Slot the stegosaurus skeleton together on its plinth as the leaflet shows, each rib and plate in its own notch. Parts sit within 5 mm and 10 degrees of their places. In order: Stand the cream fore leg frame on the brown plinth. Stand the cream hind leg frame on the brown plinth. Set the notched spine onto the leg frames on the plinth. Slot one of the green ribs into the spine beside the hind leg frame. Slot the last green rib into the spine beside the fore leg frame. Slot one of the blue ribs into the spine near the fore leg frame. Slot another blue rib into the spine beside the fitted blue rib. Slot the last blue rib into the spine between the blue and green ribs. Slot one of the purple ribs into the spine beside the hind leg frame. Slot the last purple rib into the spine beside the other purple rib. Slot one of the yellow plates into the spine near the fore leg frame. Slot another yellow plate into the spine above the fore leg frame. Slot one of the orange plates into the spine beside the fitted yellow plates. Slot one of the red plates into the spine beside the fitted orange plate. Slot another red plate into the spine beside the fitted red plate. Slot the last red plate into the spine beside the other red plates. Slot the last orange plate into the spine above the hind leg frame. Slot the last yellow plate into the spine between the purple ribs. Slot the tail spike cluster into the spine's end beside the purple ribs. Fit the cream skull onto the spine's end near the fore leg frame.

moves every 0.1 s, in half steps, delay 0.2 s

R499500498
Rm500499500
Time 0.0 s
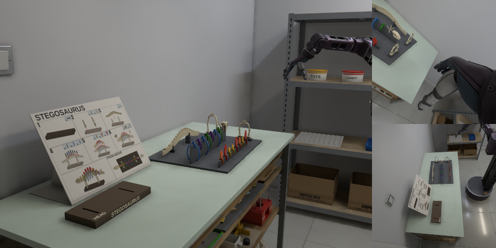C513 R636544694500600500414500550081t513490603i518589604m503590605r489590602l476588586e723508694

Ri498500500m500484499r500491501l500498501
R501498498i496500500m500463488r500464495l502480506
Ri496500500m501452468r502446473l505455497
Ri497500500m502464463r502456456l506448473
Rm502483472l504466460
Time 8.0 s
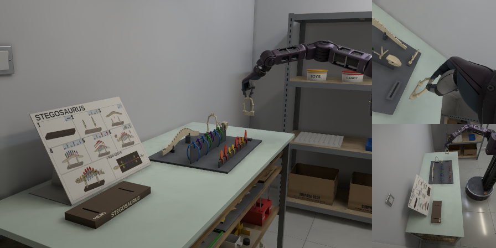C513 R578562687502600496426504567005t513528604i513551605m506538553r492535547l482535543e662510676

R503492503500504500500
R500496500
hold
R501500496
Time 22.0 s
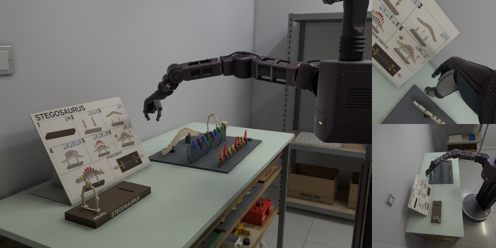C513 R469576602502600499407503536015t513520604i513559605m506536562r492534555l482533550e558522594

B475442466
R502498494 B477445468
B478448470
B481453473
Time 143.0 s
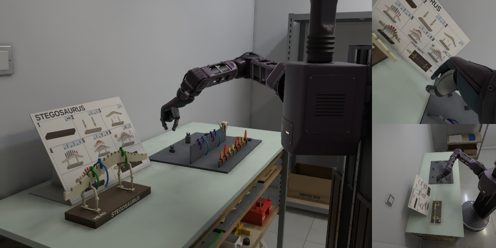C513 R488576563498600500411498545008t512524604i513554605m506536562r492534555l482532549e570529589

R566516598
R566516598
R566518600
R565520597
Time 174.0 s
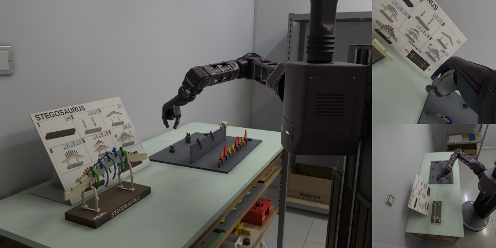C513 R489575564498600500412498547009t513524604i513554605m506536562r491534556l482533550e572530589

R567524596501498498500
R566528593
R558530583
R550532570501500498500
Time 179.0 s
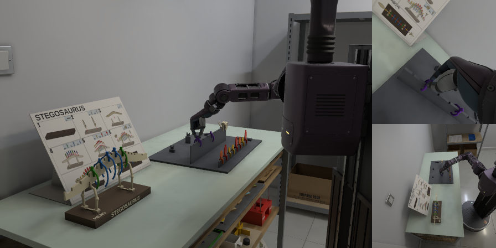C513 R511590597500600500411500545000t513532605i513549605m506537555r492534549l482534544e599546585

R440450417501500502500r500501499
R434460407
R433468404499500502500
R432474400499500502500
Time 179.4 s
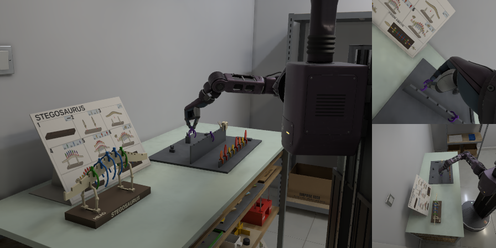C513 R504580586499600501411499545000t513533605i513549605m506538554r492535549l482535544e591542588

R432476400
R430478399501502502500
R430478399e386438478
R432482400e385440465
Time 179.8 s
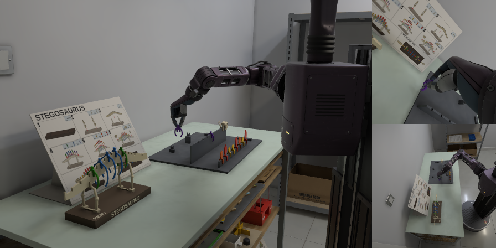C513 R489574565498600501411498546000t513532605i513549605m506538554r492535548l482535544e566528589

R432482402499500504500e391442454
R432484400e392454444
R432486400e398454436
R432490400501500502500e400458424
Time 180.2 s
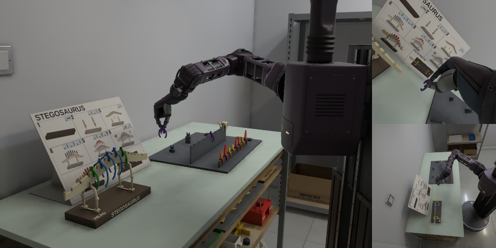C513 R475571546496600501412496547000t513533605i513549605m506538554r492535548l482535544e544517580

R432492400501502504500e407460415
R437498405e420462413
R444504416e433474419
R459512437501500502500
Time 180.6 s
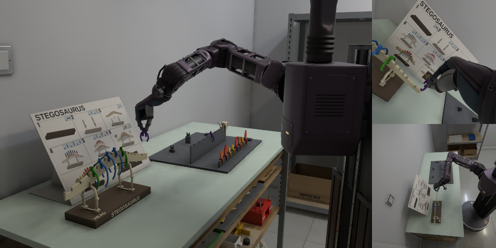C513 R461569527495600501412495547000t513533605i513549605m506538554r492535548l482535544e525508564

R474522456
R486526477
R495524490
R501516496
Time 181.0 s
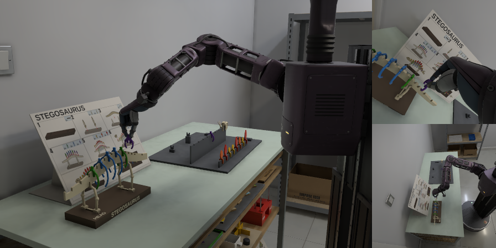C513 R453573515494600502412494547000t513533605i513549605m506538554r492535548l482535544e517509554

R502508499
hold
hold
hold
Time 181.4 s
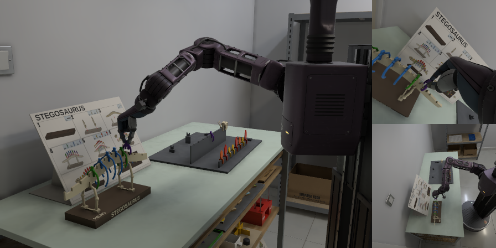C513 R453576515494600502412494547000t513533605i513549605m506538554r492535548l482535544e516510554

hold
hold
R505498497
hold
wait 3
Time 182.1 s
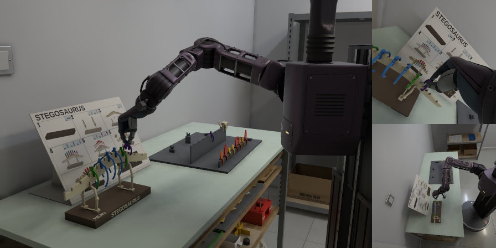C513 R453576515494600502412494547000t513533605i513549605m506538554r492535548l482535544e516510554

R501502498501500498500
R501506498499502496500
R501508496
R503508497501500498500
R502508499
R502508499
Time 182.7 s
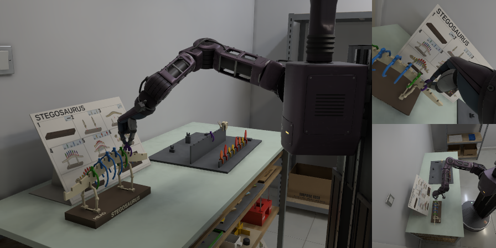C513 R453577515496600502412496548000t513533605i513549605m506538554r492535548l482535544e516511553

R501508498
R501508498
R501508498
R502508499
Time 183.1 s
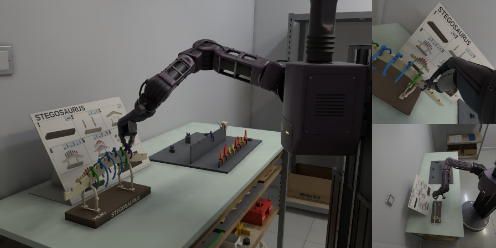C513 R453579515496600502412496548000t513533605i513549605m506538554r492535548l482535544e515512553

R503508497
R503508497
R502508499
R501506498
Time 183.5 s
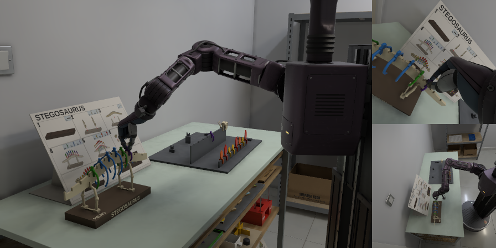C513 R453581515496600502412496548000t513533605i513549605m506538554r492535548l482535544e515513553

hold
hold
hold
Rt501505498i501494498
Rt500502499i500498499
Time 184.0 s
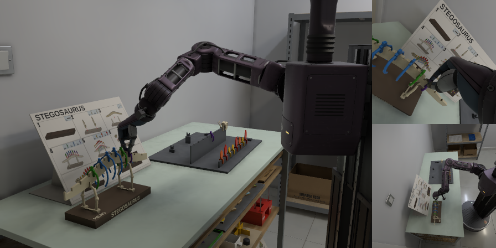C513 R453582515496600502412496548000t513533605i513549605m506538554r492535548l482535544e515514553

R502498499t500499500i500501500
Rt500497500i500504500
Rt500495500i499505500
Rt500493500i499506500m500499503r500499503l500499502
Ri500502500m500499504r500499504l500498503
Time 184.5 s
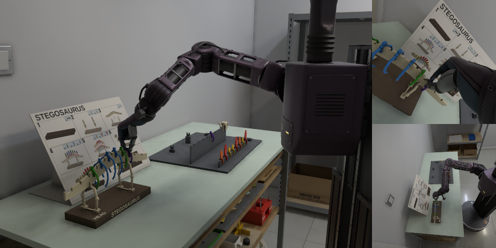C513 R453582515496600502412496548001t513531605i513550605m506538554r492535548l482535544e515514553

Rt500497500m500500504r500499503l500499502
Ri500499500m499501503r500500502l500500501
Rm499501503r500500502l500500501
hold
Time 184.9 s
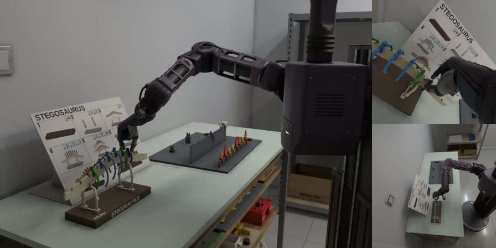C513 R453582515496600502412496548009t513524605i513555605m506537558r492534552l482533547e515514553

Rm500500502r500500502l500500501
Rr500500502l500500501
Rl500500501
Rm500500501l501499502
R502492499
R504482501m500499501l500500501e506486502
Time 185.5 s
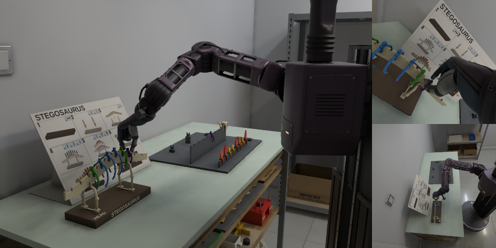C513 R453582515496600502412496548009t513524605i513554605m505537561r492534555l482533549e515514553

R507466504l500500501e513476506
R518460522
R537464551
R554476577
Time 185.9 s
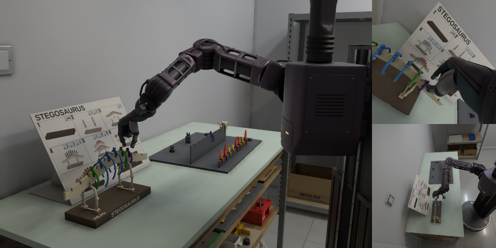C513 R454577516496600502412495548008t513524605i513554605m505536562r492534555l482533550e516511554

R562488592499500498500
R563494595e586508581
R565498595e594514577
R566500593501498498500e598524570
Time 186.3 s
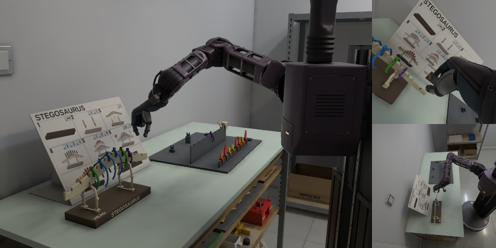C513 R465573534497600501412496548008t513524605i513554605m505536562r492534555l482532550e532510571

R565502595
R565504595
R563506595501500498500
R564506593
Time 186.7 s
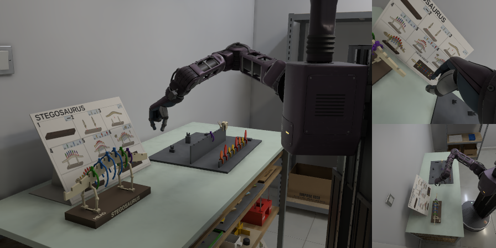C513 R478574553497600501412497547008t513524605i513554605m505536562r492534555l482532550e552517584

R563506595
R565506595501500498500
R563510595
R563510595e593552497
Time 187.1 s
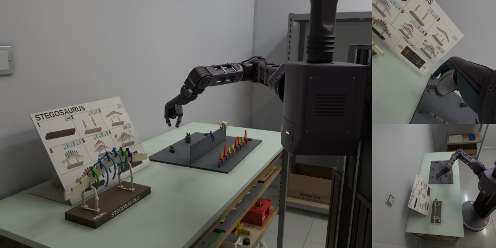C513 R491575572498600501411498546008t513524605i513554605m505536562r492534555l482532550e574532590

R563512595501498498500e589542489
R565510597e576534485
R561510594e566538482
R563514596e556534481
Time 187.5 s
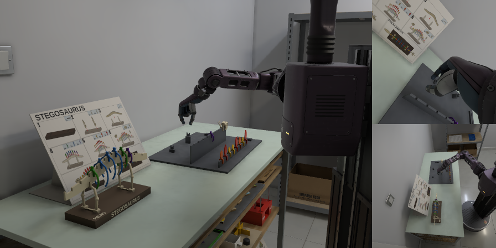C513 R502577589499600500411499546008t513524605i513554605m505536562r492534555l482532550e588539589

R563516595501500498500
R561518594
R560520591
R554522583e517516491
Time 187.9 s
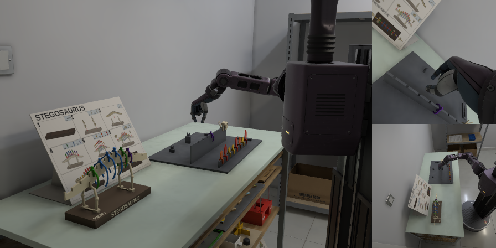C513 R516580610499600500411499545008t513524605i513554605m505536562r492534555l482532550e601547585

R547526573501500498500
R536528555
R523530534
R512528516
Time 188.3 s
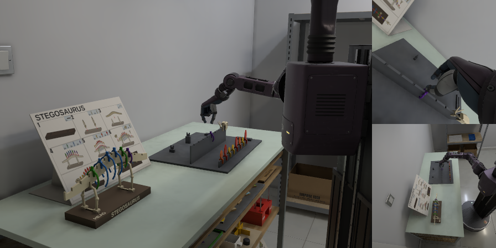C513 R524585624500600499411500545008t513524605i513554605m505536562r492534555l482532550e604549583

R503522505
R500514500
R499508498
hold
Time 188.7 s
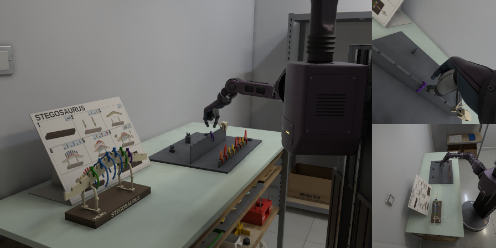C513 R527590628500600500411500545008t513524605i513554605m505536562r492534555l482532550e605549583

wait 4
R497500497
hold
hold
hold
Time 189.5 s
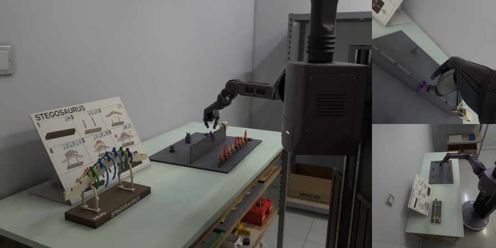C513 R527591628500600500411500545008t513524605i513554605m505536562r492534555l482532550e605549583

R499504498
R499512498
R499522498
R499526498
R499520498500498500500
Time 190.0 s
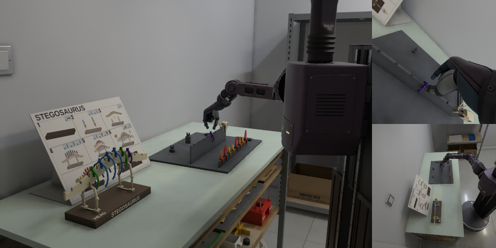C513 R527592627500600500411500545008t513524605i513554605m505536562r492534555l482532550e604550583

R499510498
hold
R499500498
Rt500505500i500496500
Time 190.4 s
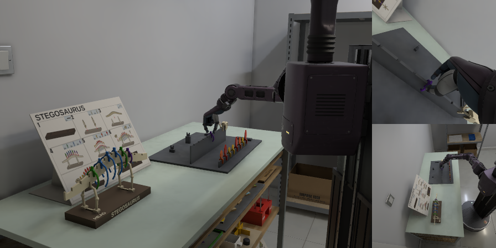C513 R526596627500600500410500544008t513524605i513554605m505536562r492534555l482532550e604550583

hold
Rt500505500i501495500
Rt500505500i501495500
Rt500505500i501495500
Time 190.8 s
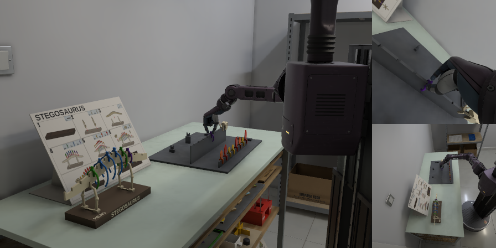C513 R526596627500600500410500545002t513529605i513550605m505536562r492534555l482532550e604550583

Rt500505500i500495500
Rt500504499i500496499
Rt501508497i501492497m500500498r500500498l500500498
Rm500500497l501500498
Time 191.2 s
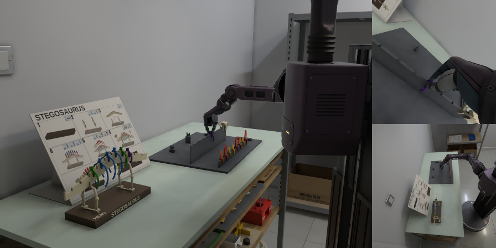C513 R526596627500600500410500545000t513531605i513548606m505536562r492534555l482532550e604550583

Rt501511497i502490497r500500497
Rm500500497l501500498
Rt501510497m500500497r500500498l500500498
hold
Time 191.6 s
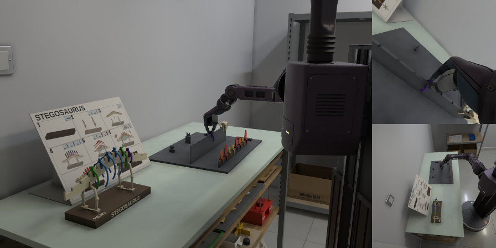C513 R526596627500600500410500545000t513532605i514548606m505536559r492534552l483533548e604550583

Rm500500497r500500498l500500498
R499498498
R499494498
R499478498m500501498r499501498l500501499
R497456495e498498501
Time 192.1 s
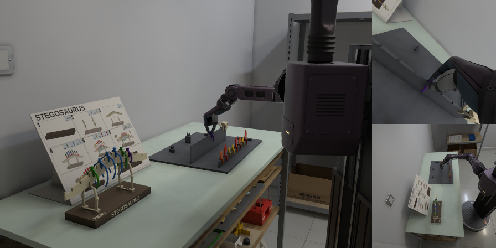C513 R526596627500600500410500545000t513532605i514548606m505536556r492534550l482533545e604550583

R487440479e495498503
R472438456500502500500
R454446432r500501499l500501499
R441458413
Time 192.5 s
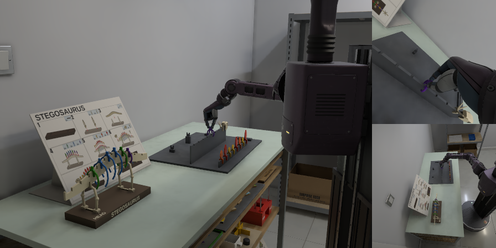C513 R525587625500600500411500545000t512532605i514548606m505537554r491535549l482534545e604549583

R435468403
R433474398499502502500e464482514
R433478398e455482516
R433480398
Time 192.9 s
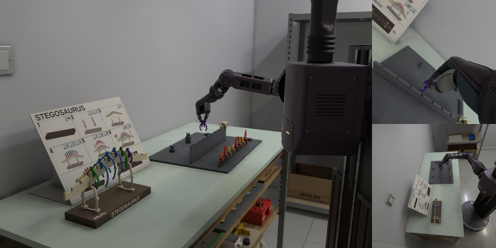C513 R516580611500600500411500545000t512532605i514548606m505537554r491535548l482535544e601546585

R433482398
R433484398498502499500
R433486398
R433488398498502501500
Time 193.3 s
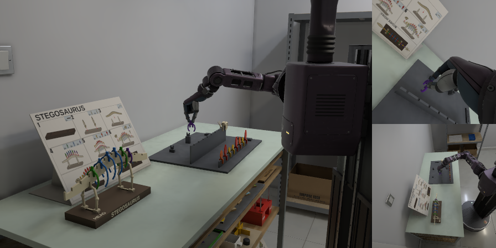C513 R501576589499600500411499546000t512532605i514548606m505537554r491535548l482535544e587538589

R433488398
R433488396499502502500
R433488396e389444479
R433490396t503509497e387446468
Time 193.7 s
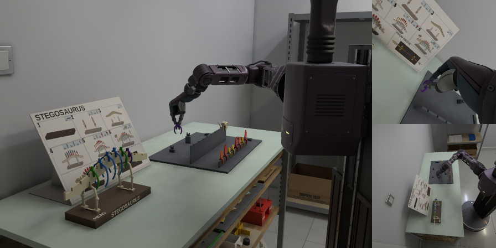C513 R488573569499600499412499548000t512532605i514548606m505537554r491535548l482535544e567529589

R435492399499502502500e389452458
R435496399e394462451
R433498398e395458439
R435500399e399460427
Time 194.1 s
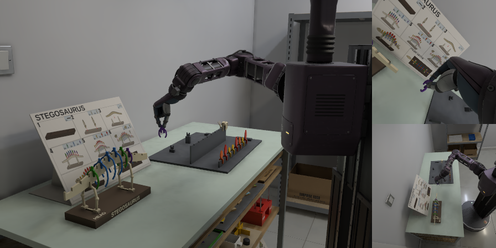C513 R476572552498600500413499549000t514532605i514548606m505537554r491535548l482535544e550521584

R439502404499502502500e411468427
R447508415e425484431
R458516431t500509497e441484438
R472524454e461488455
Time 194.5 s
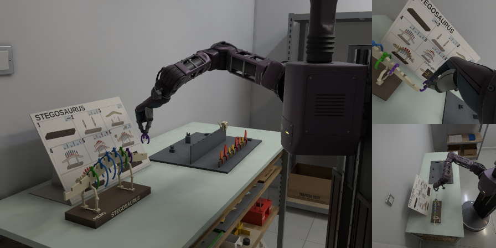C513 R462572530498600499413498550000t514532605i514547606m505537554r491535548l482535544e526512566

R485524474
R495522488
R501516496
R502508499
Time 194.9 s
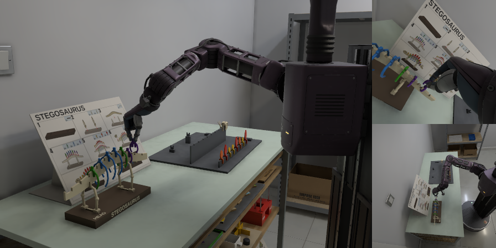C513 R456577522498600499413498550000t514532605i514547606m505537554r491535548l482535544e520512560

hold
hold
hold
hold
hold
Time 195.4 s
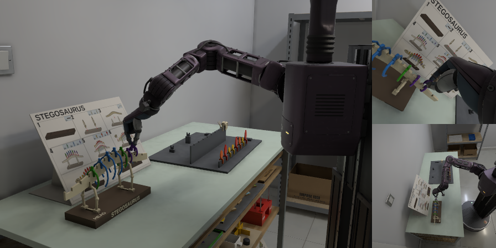C513 R456579522497600499413498550000t514532605i514547606m505537554r491535548l482535544e520512560

R504498499
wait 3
R501500496
R501504496504500501500
R503506497508498502500
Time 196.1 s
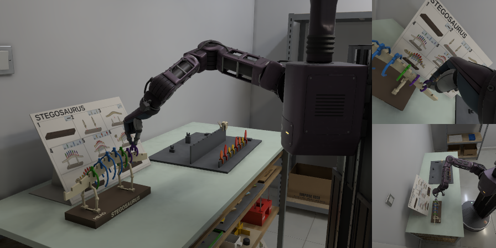C513 R457579522497600499413498550000t514532605i514547606m505537554r491535548l482535544e520512560

R503508497
R503508497
R502510499
R501508498t499509497i501490496
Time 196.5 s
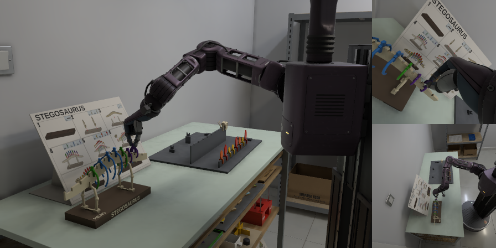C513 R457580522496600502413496549000t514532605i514547606m505537554r491535548l482535544e519513559

R501508498
R501508498
R502508499
R502508499
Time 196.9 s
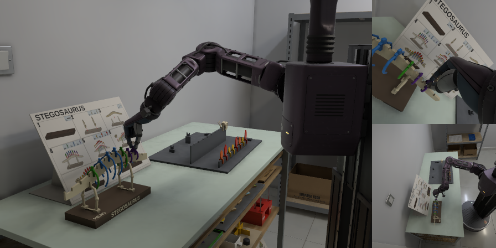C513 R457582522496600502413496549000t512531605i514547606m505537554r491535548l482535544e519514559

R503508497
R501508496
R501506496
R501504498
